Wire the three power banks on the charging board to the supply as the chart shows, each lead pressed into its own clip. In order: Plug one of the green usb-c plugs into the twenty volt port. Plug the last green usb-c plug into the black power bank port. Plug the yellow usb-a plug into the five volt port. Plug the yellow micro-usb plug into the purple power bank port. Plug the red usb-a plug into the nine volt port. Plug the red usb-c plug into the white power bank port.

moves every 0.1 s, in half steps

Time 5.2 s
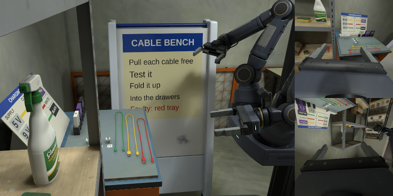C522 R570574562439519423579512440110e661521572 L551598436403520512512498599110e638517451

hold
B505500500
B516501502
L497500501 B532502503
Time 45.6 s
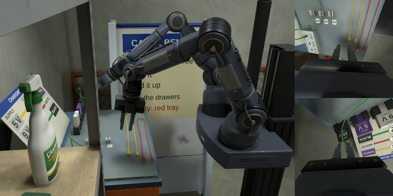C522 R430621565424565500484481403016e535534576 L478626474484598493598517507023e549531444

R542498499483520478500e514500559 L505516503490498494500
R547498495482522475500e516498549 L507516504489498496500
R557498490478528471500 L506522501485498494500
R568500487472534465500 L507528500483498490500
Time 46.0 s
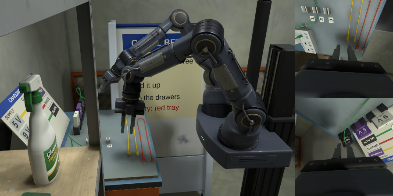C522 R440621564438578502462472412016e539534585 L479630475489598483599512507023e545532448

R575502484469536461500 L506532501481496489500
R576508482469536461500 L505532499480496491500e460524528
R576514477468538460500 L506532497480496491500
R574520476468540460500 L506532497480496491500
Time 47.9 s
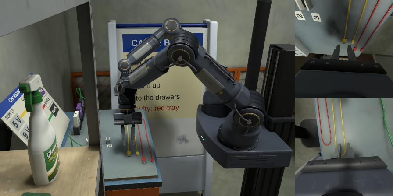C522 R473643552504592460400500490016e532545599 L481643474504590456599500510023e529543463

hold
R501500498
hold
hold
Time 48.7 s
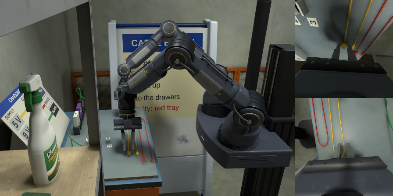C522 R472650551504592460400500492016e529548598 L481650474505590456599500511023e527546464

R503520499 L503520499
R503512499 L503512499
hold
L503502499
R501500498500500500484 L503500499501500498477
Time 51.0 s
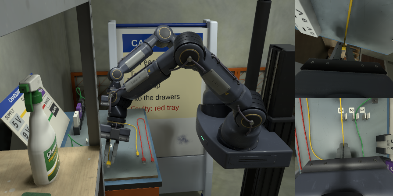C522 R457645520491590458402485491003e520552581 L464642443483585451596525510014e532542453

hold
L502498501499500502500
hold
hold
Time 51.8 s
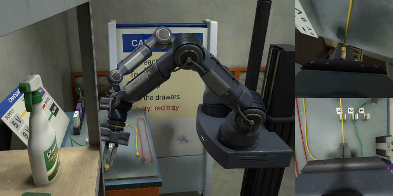C522 R455648520490590458402485490003e518555580 L463645442481585451596527510014e531543453

R497520501 L498528496
R501516503 L502522497
R501512503 L502514497502500501500
R496504502 L499506497e494510490
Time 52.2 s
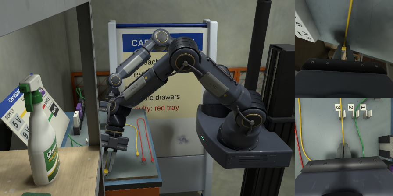C522 R455652519490590458402485490003e517557580 L462650441481586452596527510014e529546453

R495500501 L497502498
R492498502 L492498498
R490498501 L489496498
R492498493 L491492499504496505500
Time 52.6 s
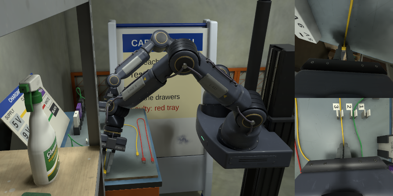C522 R453652519490590458402485490003e516558580 L460650441480586453596527510014e528547452

R496498486 L493488500512490514500
R502498480 L492480502524480523500
R503498479 L490474506533474531500
R504498481 L488472509537472536500
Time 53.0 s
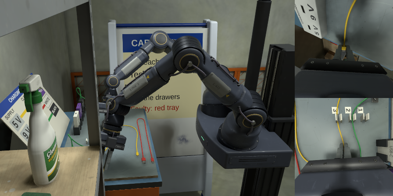C522 R452652516490590458402485490003e515559577 L458647442473589463589538526014e532544448

R504498481 L487472511539470537500
R504498481 L485472510537470536500
R504498481 L485472510539470537500
R504498481 L487472511538470534500e523474511
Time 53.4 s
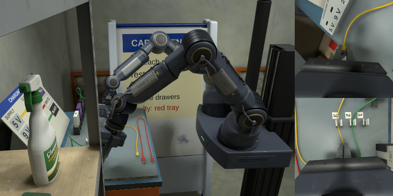C522 R453652512490590458402485490003e515559575 L455641444456588479568547556014e539538444

R504498481 L486472512540470535500e517472547
R504498481 L482468515539470537500e509474563
R504498481 L481470512536470537500
R504498481 L481470512536470537500
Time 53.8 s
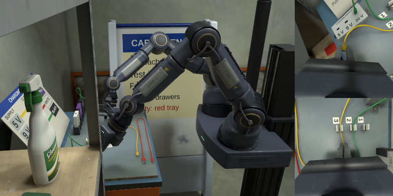C522 R453652508490590458402485490003e515559572 L451635446439578491542542580014e542533454

R504500481 L480474514539468537500
R504498481 L478478517537468536500
R504498481 L477484519537470536500e485512505
R503498483 L478494517537470536500e480520483
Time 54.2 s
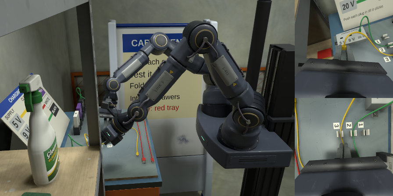C522 R453652504490590458402485490003e514559569 L446631450422562495513524596014e541533459

R503500483 L482504510537470536500e472530465
L487508506531474530500e471532462
R503498495 L493508500525480524500e476530462
R503498499 L497502501514490515500e484520476
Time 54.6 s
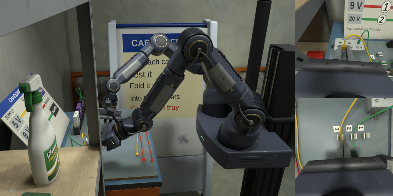C522 R454652502490590458402485490003e514560568 L443633451412546492492502600014e536539452

hold
hold
hold
hold
hold
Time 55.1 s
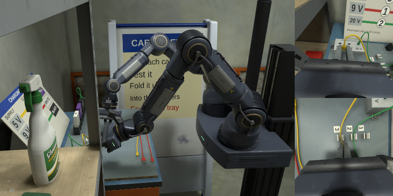C522 R454652502490590458402485490003e514560568 L443633451410544492491500600014e535539450

L502498501500498500500
hold
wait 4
L501498503
hold
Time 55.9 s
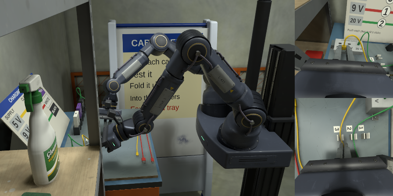C522 R454652502490590458402485490003e514560568 L443633451410544491490500599014e535539451

L501498503
hold
hold
L480502491e493516477
L457506479e483530458
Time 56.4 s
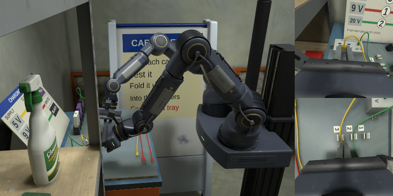C522 R454652502490590458402485490003e514560568 L441633451410544491490500600014e535540450

L446514470e478540450
L450516478500502500500e477542456
L464520486e480540467
L478518494e484530479
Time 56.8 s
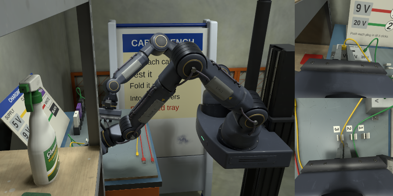C522 R454652502490590458402485490003e514560568 L431637446411544492491500600014e530548441

L489512498500500500500e489522487
L497506501e495512488
L501502498e498510487
L501502498e498510487
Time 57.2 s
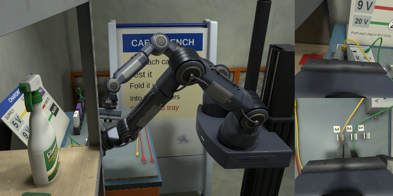C522 R454652502490590458402485490003e514560568 L429639446411544492491500600014e529551438

L500502500e497510489
L500502504e497508494
L504502505e499506495
L506504501
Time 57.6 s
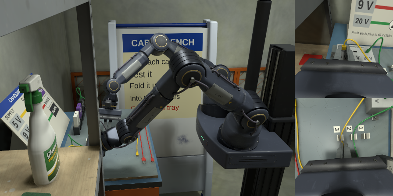C522 R454652502490590458402485490003e514560568 L429639445411544491490500600014e529552437

L506510501
L503514502
L503514502
hold
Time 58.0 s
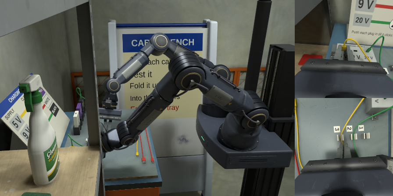C522 R454652502490590458402485490003e514560568 L429640445410543491490500600014e529554435

hold
L503514502
L505520503
L505526503
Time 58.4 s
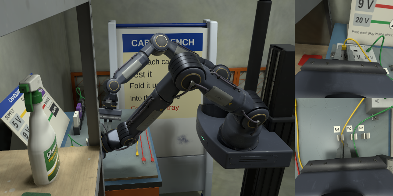C522 R454652502490590458402485490003e514560568 L429641445410542491490500600014e528554435

L505530503
L505526503e493516491
hold
hold
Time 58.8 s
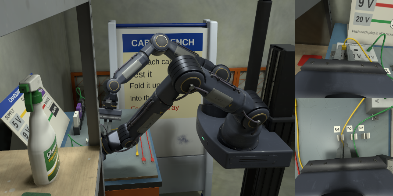C522 R454652502490590458402485490003e514560568 L429642445409541491490500600014e528556434

hold
R500498500500500500514 L505510503
L503502502502500492511
L503498502
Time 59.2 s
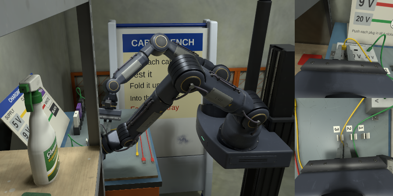C522 R453652502490590458402485490009e514560568 L429642445410543491490500599014e528555434

hold
hold
R506498501 L504496500
R505486503 L517490503
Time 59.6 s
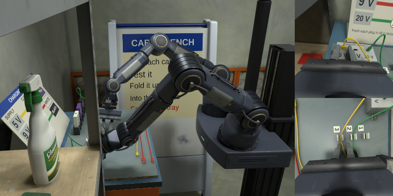C522 R454651502490590458402485490017e514560568 L429642446411544491490500600025e529555434

R507470504 L530480504498502499500
R514454499499500497500 L540472507492512498500
R525448494499502495500 L542470511487524495500
R533450487 L544470512481534489500
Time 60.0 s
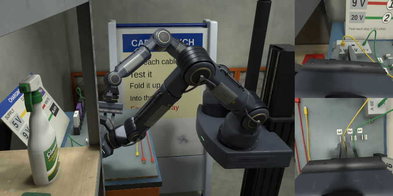C522 R457642501492590458401487491017e517555569 L437637447412547498502506600025e534549432

R542456480498500496500 L544470516478542487500
R548468473499500495500 L545470517476546486500
R550476469499502495500 L547472518474548485497
R551484468499502495500 L545472517474546485500
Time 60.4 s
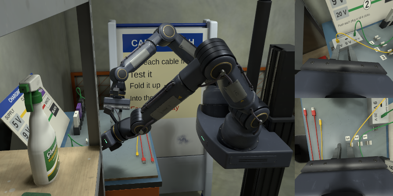C522 R466636495494590457401490493017e522548568 L447631450419557516534522591024e546542425

R551488468 L546472520474546485500
R552492463498500496500 L548472521474546485500
R553496461499500495500 L549472519474548485500
R551502460497502494500 L549472519474548485500
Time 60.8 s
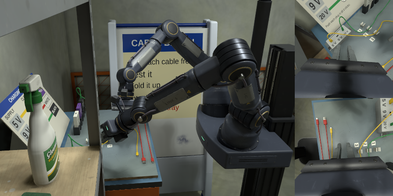C522 R477635488497590456400493493017e524544565 L456626454434569529564532570022e556541417

R547506463499502495500e508492475 L547472518476546486500e531512467
R546512462498500496500e506496471 L548470521476546486500
R545516459498500496500 L549472519476546486500
R539522458499502495500 L547472523474548485500
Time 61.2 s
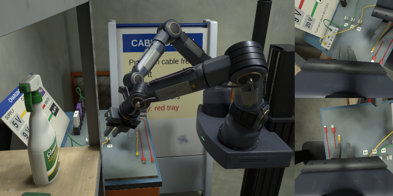C522 R485638479499589454400496494017e526543559 L466620457452581534585535539022e562542413

R533526459499502495500 L545474522474546485500
R522524467499500495500 L538478518479540488500
R514520476498500496500 L530484513484530491500
R507510488 L518490508490518494500
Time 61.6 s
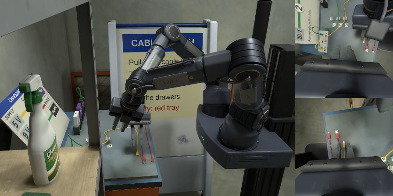C522 R489643472502589454400500494017e524546553 L473616460467589533594531511022e562540414

hold
hold
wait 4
R502498504
hold
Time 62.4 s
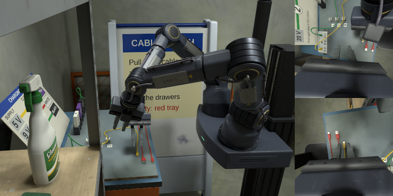C522 R489643472502589454400499495017e524547553 L473616460468589532595531509022e562540415

hold
hold
R500518504
R500534504498500499500
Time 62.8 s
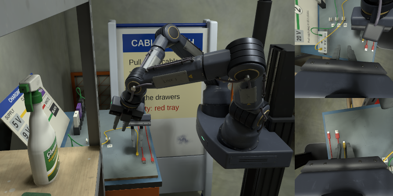C522 R489646472502589454400500495017e524547553 L473616460468589532595531509022e562540415

R500540504
R502532504
R502522504
R503512502
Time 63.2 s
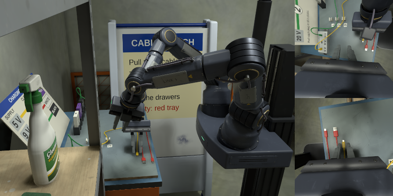C522 R489652473503588453400500495017e521551553 L473616460468589532595531509022e562540415

hold
R502500501
R501500503500500500483
hold
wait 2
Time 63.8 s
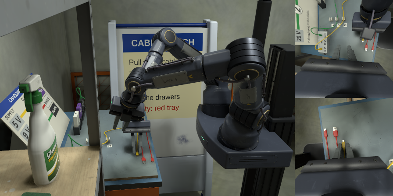C522 R489652473503588453400500495009e520552553 L473616460468589532595531509022e562540415

R502500501
hold
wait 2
R501478510504496505500
R497456521510490511500
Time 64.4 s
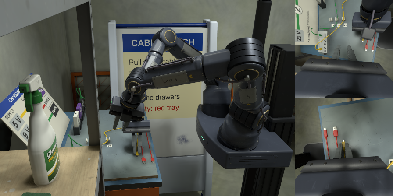C522 R489651473502589454400499494009e521551553 L473616460468589532595531509022e562540415

R488434540517480522500
R482428559526470531500
R474432573530466536500
R468440579532466537500
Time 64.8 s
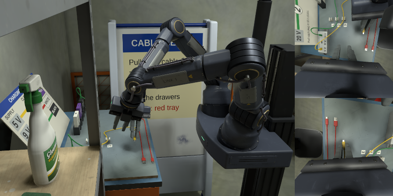C522 R485637484491594468405483474009e531539555 L473616460468589532595531509022e562540415

R459448585533466538500
R452454586533466538500
R448462585532466537500
R442468582532466537500
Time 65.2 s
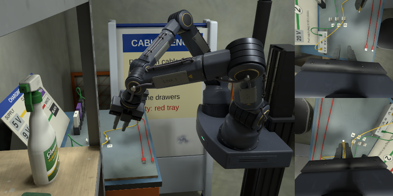C522 R476628501472595486422468446009e539532558 L473616460468589532595531509022e562540415

R439472580532466537500
R433474579532464537500
R427480573532466537500
R419482571531466539500
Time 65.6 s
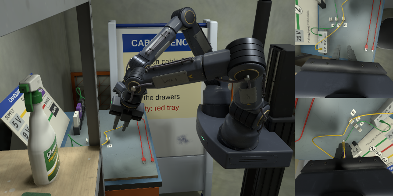C522 R462623517450587497447467422009e542529561 L473616460468589532595531509022e562540415

R416486560531466539500
R413490553532466537500
R407494543532466537500e486518448
R405494535529466538500
